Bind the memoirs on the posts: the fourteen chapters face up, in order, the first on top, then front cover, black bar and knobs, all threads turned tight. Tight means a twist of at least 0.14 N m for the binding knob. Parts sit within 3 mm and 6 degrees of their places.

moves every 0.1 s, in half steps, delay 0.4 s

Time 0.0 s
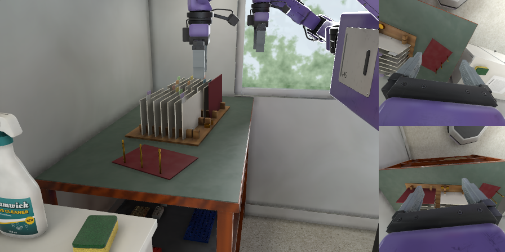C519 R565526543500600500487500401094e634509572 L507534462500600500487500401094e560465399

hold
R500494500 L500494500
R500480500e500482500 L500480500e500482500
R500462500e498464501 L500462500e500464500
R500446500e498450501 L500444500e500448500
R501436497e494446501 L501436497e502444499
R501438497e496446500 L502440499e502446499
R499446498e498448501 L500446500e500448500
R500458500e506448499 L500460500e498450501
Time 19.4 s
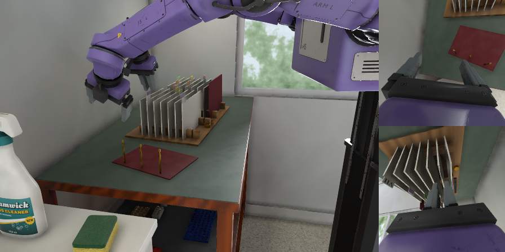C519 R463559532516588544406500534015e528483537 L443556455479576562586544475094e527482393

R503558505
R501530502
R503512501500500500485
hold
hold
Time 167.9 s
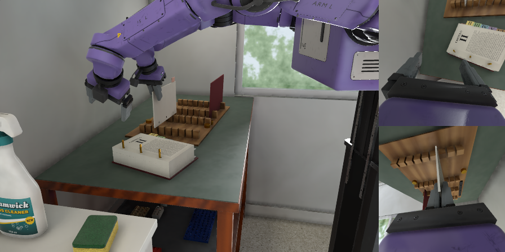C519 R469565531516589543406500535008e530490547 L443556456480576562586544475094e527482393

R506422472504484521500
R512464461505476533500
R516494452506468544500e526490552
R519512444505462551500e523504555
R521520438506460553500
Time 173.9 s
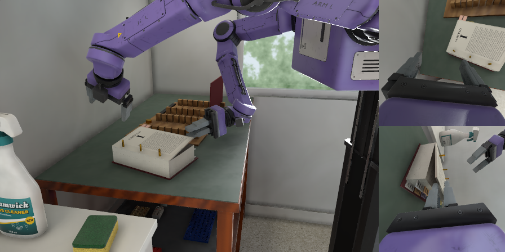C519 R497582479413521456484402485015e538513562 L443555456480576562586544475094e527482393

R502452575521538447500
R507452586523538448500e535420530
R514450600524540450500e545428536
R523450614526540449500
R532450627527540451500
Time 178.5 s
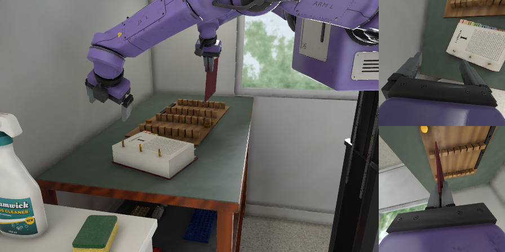C519 R520548569504589546404491526008e581476593 L443555456480576562586544475094e527482393

R432516355496450547500e415502437
R442520361492450547500e426514445
R454526371487452545500
R464530379481452543500
R477536386474454542500
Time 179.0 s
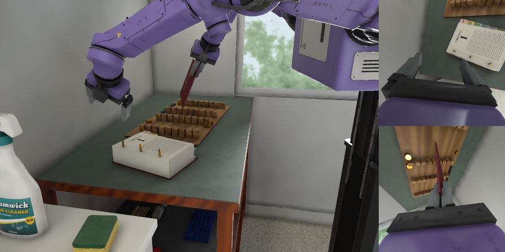C519 R502548539460579545409460490008e561468580 L443555455480576562586544475094e527482393

R487540393467454541500
R497544399464454540500
R501546403463454538500
R505546403463452538500e475590495
R506544405463454538500
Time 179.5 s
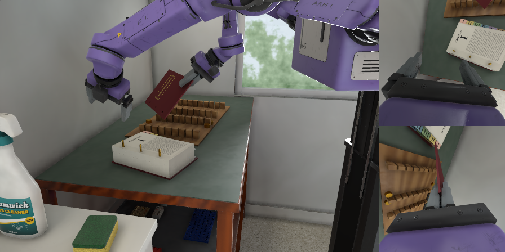C519 R492554511424563517436431467008e547473570 L443555456480576562586544475094e527482393

R508542413466458535500
R510536426470462530500
R508528445478470522500
R506518463485480514500
R504510480491490509500
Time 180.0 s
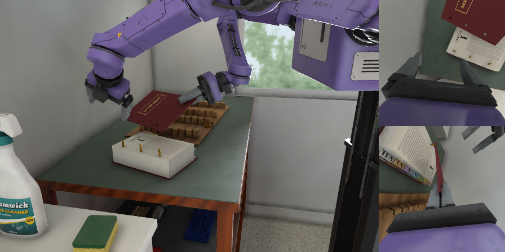C519 R492563489411536474471408473008e540489568 L443555456479576562586544475094e527482393

hold
hold
hold
hold
hold
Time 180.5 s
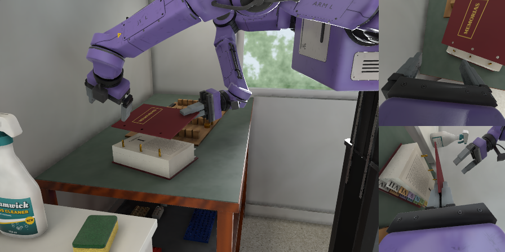C519 R493569478414516452490402485008e537501564 L443555456480576562586544475094e527482393

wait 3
R498512492499500503500
R494528487
R491542482497500504500
R492546484
R496544488
R499540494
R500538500
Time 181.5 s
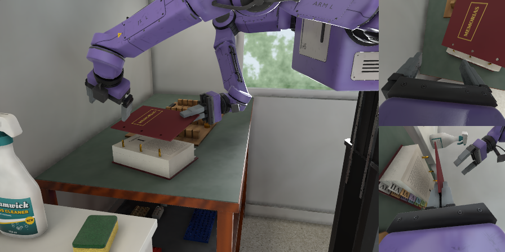C519 R493571476414515451491401486008e537503562 L443555456480576562586544475094e527482393

R501536502
R500526500
hold
hold
hold
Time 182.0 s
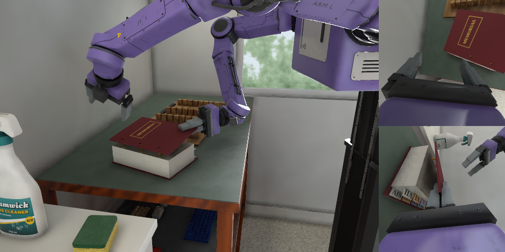C519 R492580474414513451492401487008e535511557 L443555456480576562586544475094e527482393

R500500500500500500510
R500500500500500500507
hold
hold
R503498501
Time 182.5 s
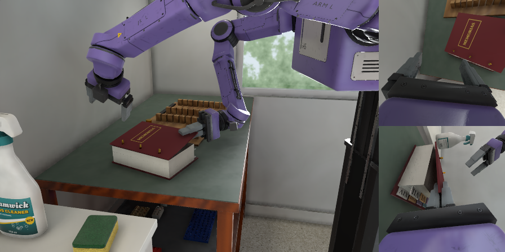C519 R492584474414513451492401487008e535513556 L443555456480576562586544475094e527482393

R515496508
R529494519
R548492539499504498500 L506492499
R557488556497510495500e529496553 L517484498
R551486580496522487500e537490564 L533466495
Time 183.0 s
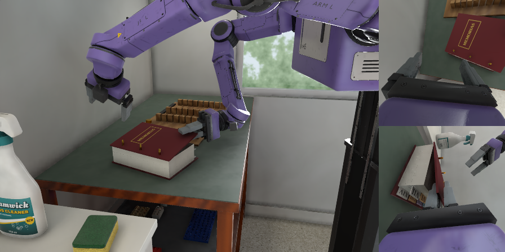C519 R492584474414513451492401487015e535513556 L443555456480576562586544475094e527482393

R535484601495534480500 L549450491
R513484621494546474500 L564434488
R501484631491552469500 L573426486
R494486640489552465500 L577422484
R494486646490548462512e588442588 L578420486
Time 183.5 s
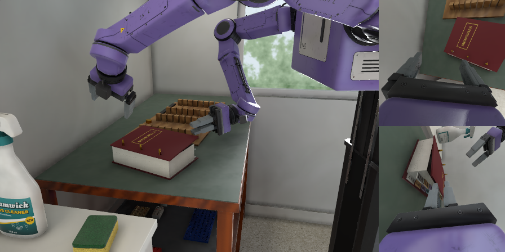C519 R501581486411517458486402489015e539512564 L446552455479576562586544475094e528478391

R497488651491540460500 L572426487
R499486650491532460500 L564434490
R503488640489522461500 L547454492
R504490625490514462500e715526567 L530470494
R504492612488508463500e726578537 L516484496
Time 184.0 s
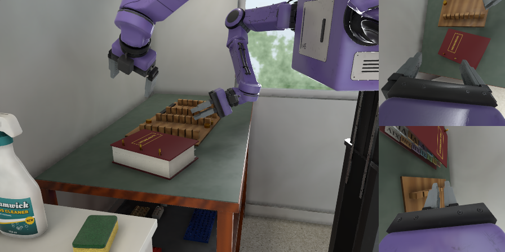C519 R502578515409539489460408504027e552502581 L462536452479575562586545475094e538460381

R504492612487504464500e698588506
R503488614485502465500
R506488629488502462500
R506488642488504457500
R507490648487506455500
